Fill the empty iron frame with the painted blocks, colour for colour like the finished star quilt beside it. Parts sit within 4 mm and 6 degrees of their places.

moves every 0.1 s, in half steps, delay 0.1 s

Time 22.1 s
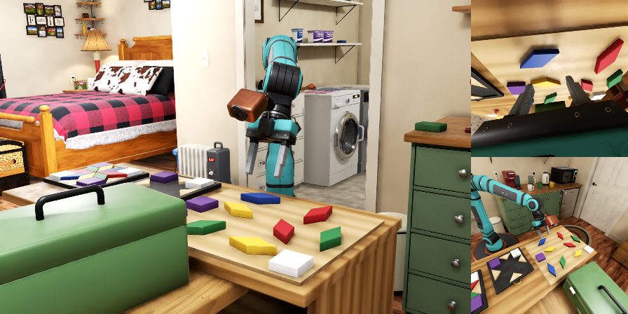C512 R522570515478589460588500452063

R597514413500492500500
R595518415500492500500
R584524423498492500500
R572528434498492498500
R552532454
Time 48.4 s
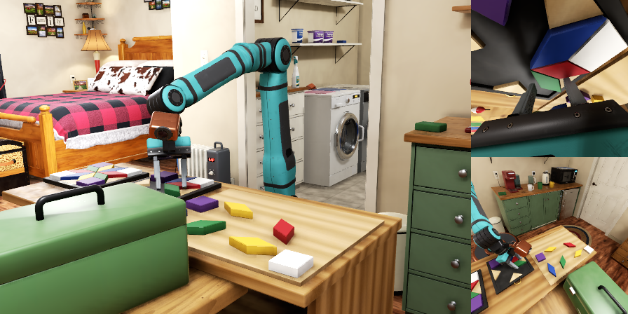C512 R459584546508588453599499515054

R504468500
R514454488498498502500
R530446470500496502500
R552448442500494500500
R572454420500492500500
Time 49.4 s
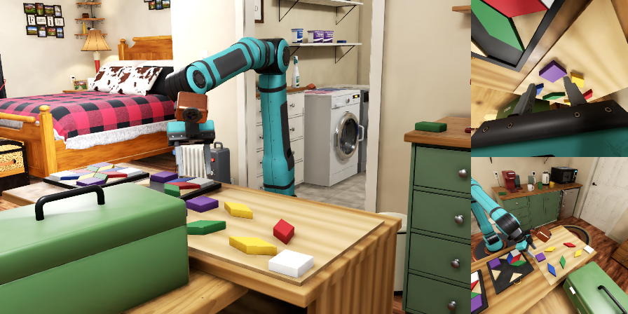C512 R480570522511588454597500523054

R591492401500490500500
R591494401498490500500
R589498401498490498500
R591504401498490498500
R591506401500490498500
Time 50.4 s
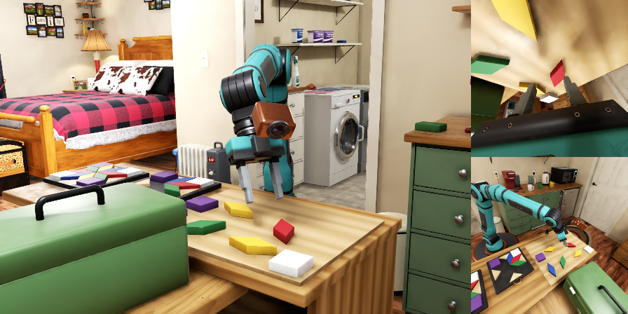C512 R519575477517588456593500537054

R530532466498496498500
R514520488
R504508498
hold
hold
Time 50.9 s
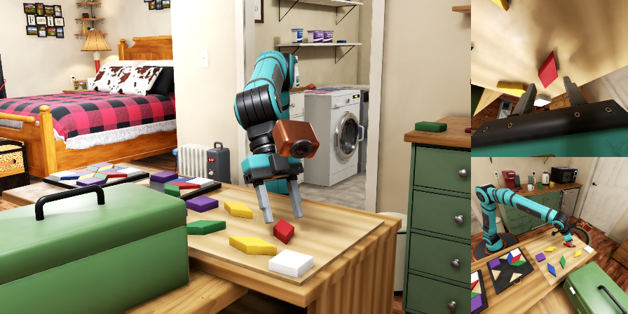C512 R523580472519588456592500539054

hold
hold
hold
hold
R500494504
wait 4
R500508502
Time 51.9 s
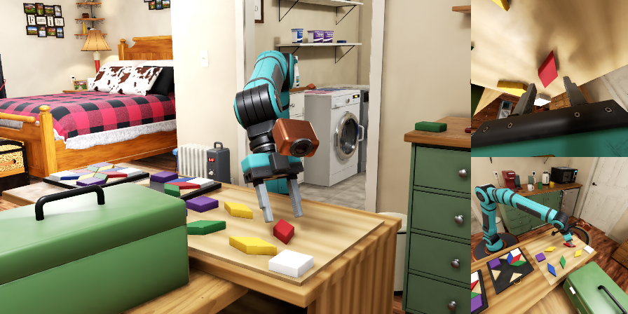C512 R523579472519588456592500539054

R500520502
R500526502
R502522502
hold
hold
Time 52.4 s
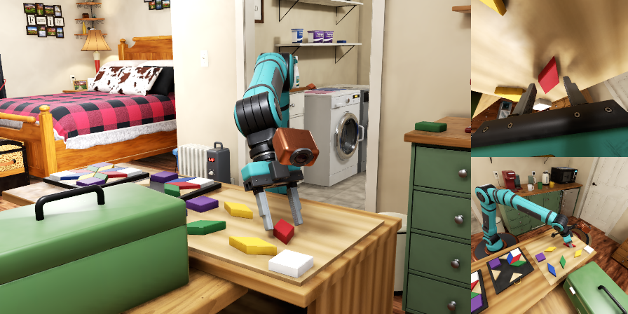C512 R524584472519588456592500539054

hold
hold
R500496502500500502460
R500496502500500502460
R500498502500500500460
R500498504500500500490
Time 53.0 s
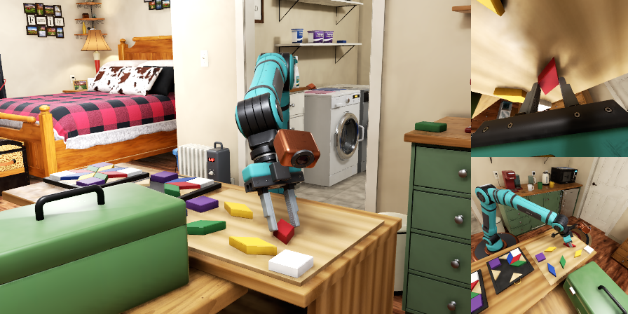C512 R524584472518588456592500539037

R498490504500500500490
R500476504500500500490
R494462508500504500500
R484452520500512500500
R464454538500524500500
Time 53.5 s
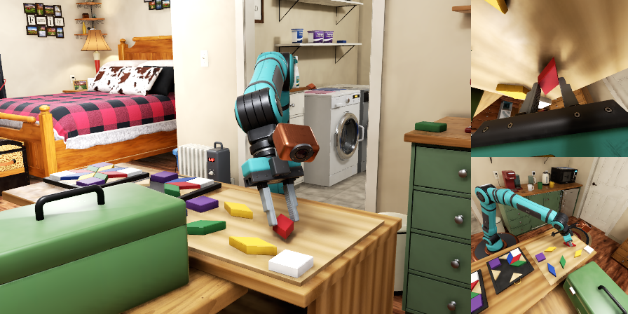C512 R523579473517588456593500537037

R444460558500536500500
R430470572500544500500
R424478580500546500500
R421484582500546502500
R421488582500548502500
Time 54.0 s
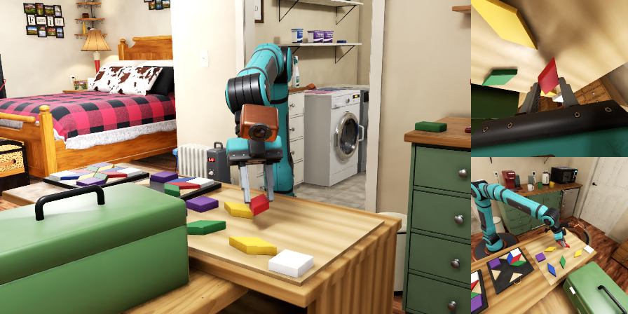C512 R508573487504588452600499507037

R421490582500548502500
R421490584500548502500
R419492583500548502500
R421492584500548502500
R421494584500548502500
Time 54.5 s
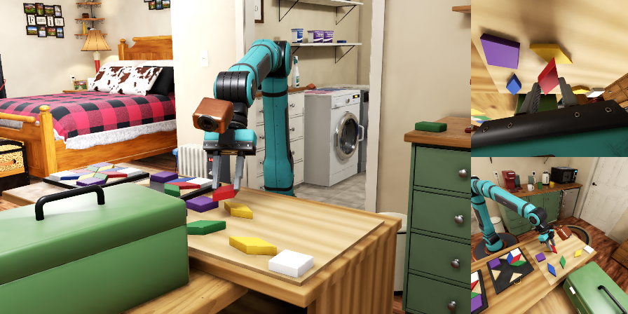C512 R491572505486587454596499471037

R419494583502546502500
R419496585502548500500
R419496585502548500500
R421498586500548500500
R421500586500548502500
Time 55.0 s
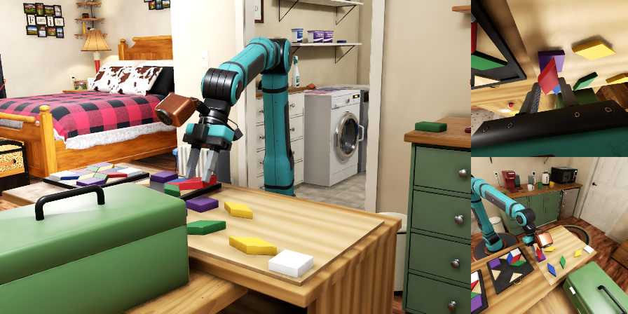C512 R472572525470588462577499437037

R421500586502548502500
R421502586502548502500
R421502584502548502500
R421504586500548502500
R421504586500548500500
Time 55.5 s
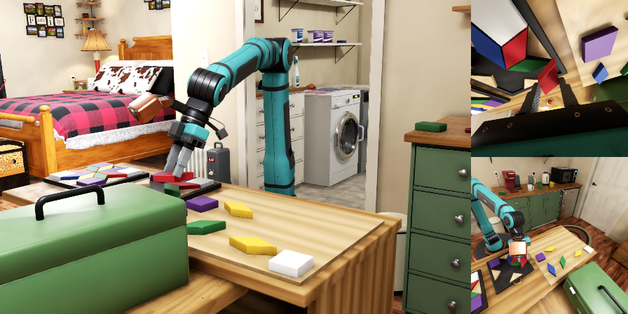C512 R457573541459588474553499415037

R421510586502548500500
R425512582502546500500
R434514574502542502500
R448516562502534502500
R464518544502526502500
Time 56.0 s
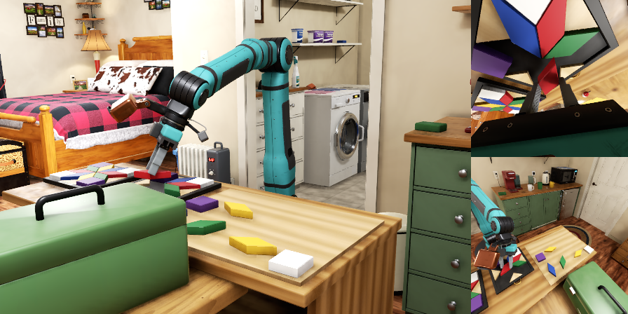C512 R442576557453588489523499403037

R478516528502516500500
hold
R496500506500504500500
hold
hold
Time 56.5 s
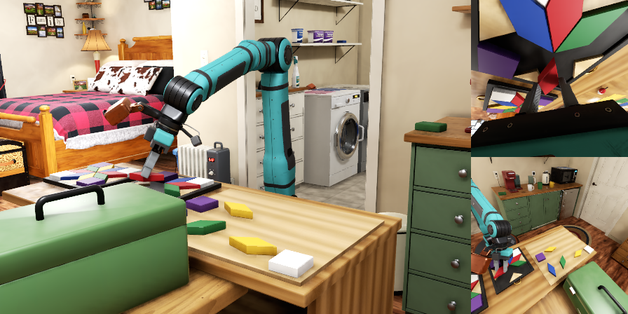C512 R439578561452588493515500401037

hold
hold
hold
R502500502
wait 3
R500502500
R500508500500500498500
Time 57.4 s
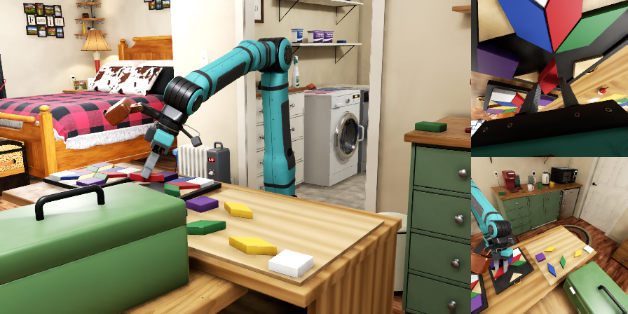C512 R439578561452588493515500401037

R500516500
R500518502
R500518504
R500516504
R500512504
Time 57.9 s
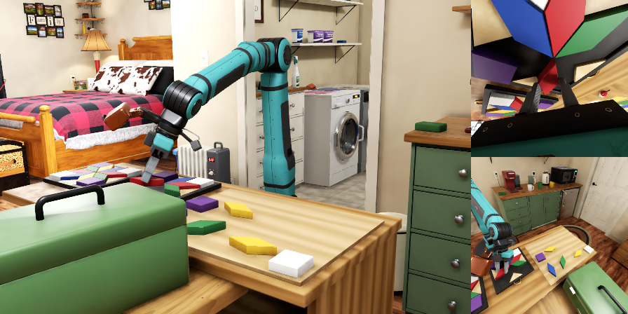C512 R439582560453588493515500401037

R500508504
hold
hold
hold
R502498502500500500517
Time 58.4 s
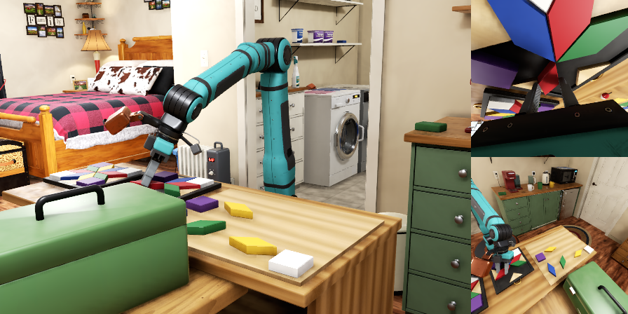C512 R438584561453588493515500401037

hold
hold
R500496502
R500494502
R500484502
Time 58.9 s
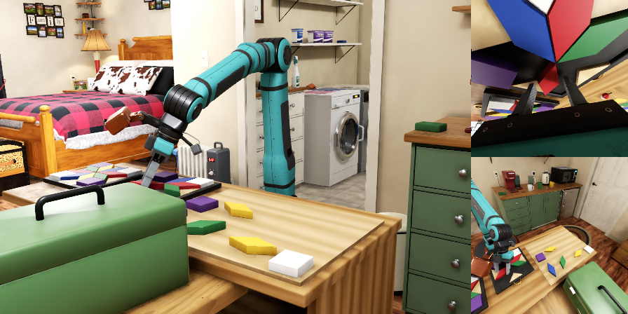C512 R439584561453588493515500401054

R502470500
R508454488500502500500
R518446468500504500500
R534448438500508500500
R549456414500510500500
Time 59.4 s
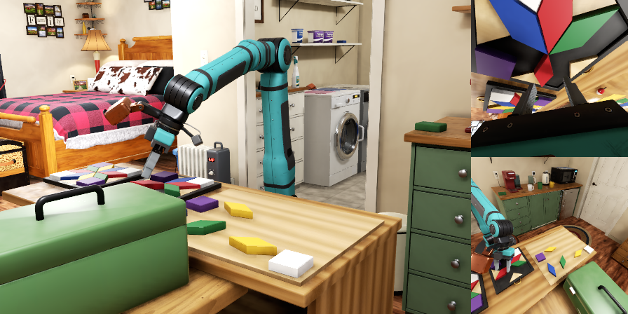C512 R441575556453588494513500401054

R557466398500512500500
R561474392500510500500
R561482390498510500500
R561486390498510500500
R561490392498512500500
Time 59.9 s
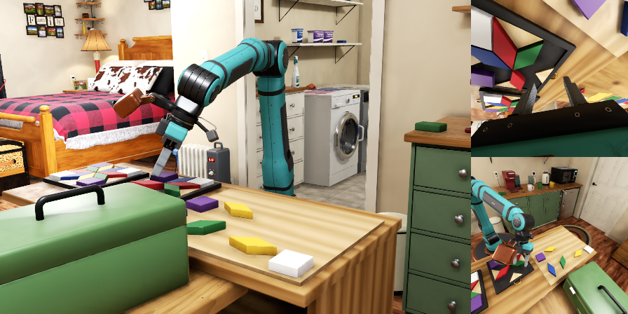C512 R454570532452588498504500400054

R559494390500512500500
R559496392500512500500
R559500390500510500500
R561504392500510500500
R561508392500510500500
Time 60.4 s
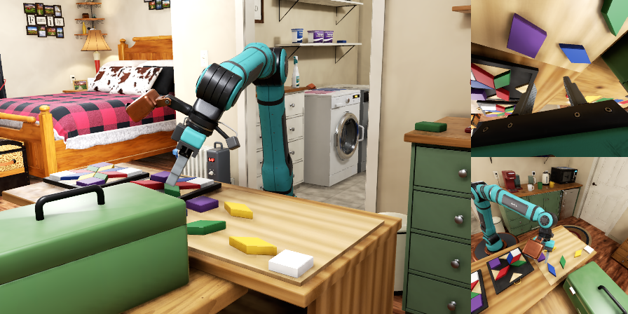C512 R467570508452588502496500400054

R561514392500512500500
R559518394498512500500
R553524404498510500500
R545530418498508500500
R532532442500506498500
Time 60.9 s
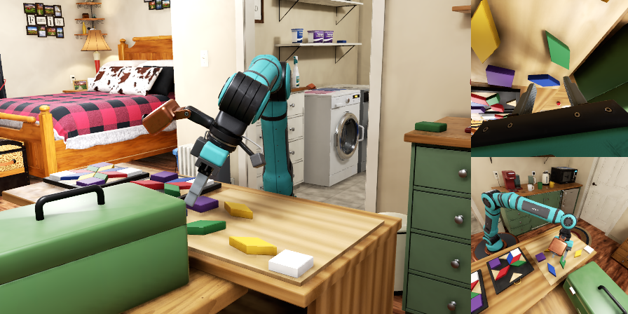C512 R479575486452588506487500401054

R520532464500506498500
R510520486
hold
hold
hold
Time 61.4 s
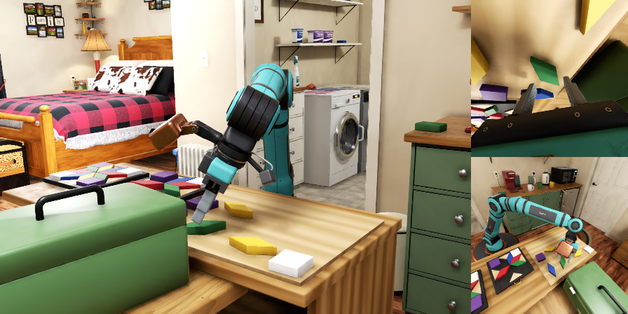C512 R482579481453588507485500401054

hold
R498508502
R498518502
R498524502
R500520502
R500512504
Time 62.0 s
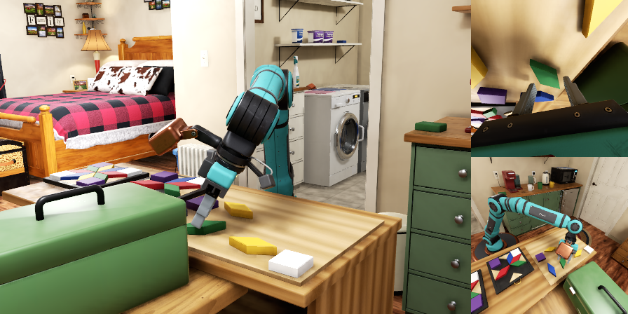C512 R481583480453588507485500401054

hold
hold
hold
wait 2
R500496502500500500460
R500496502500500500460
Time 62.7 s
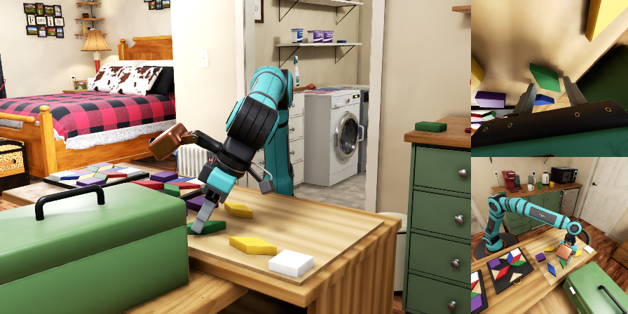C512 R481584481453588507485500401054

R500496502500500500460
R500496502498500500490
R500490502498500500490
R500476504500500500490
R498462508500496500500
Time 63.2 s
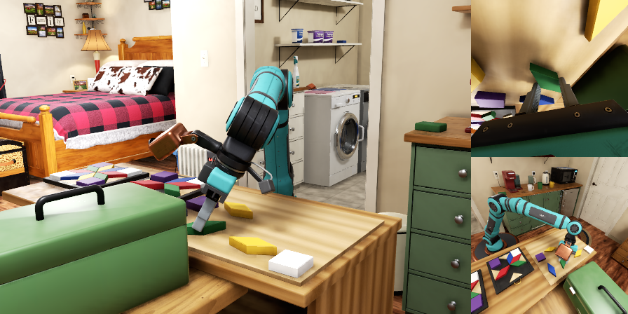C512 R481584480453588507485500401037

R494454516500488500500
R488454532500476500500
R480462552500466500500
R472472566498458500500
R470478574498456500500
